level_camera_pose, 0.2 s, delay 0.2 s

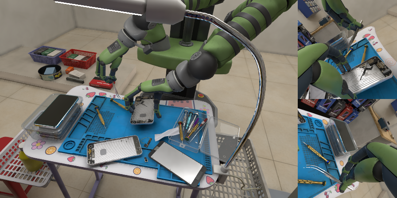R -127 370 595, -15 95 27, -88 0 -47, 1, tips 15 31 146, 24 48 144, 6 46 144. L 1 433 489, -22 97 2, 97 23 -9, 81, tips 15 11 144, 23 -84 144, 6 -86 144. Camera 477, 2 61 79, 100 -3 0
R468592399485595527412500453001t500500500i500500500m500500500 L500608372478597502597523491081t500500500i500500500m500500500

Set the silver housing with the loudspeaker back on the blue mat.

R457599391480596518427497431000t500504500i500498499m500499499 L500612372499600500600501491066t499497501i500503500m500503500
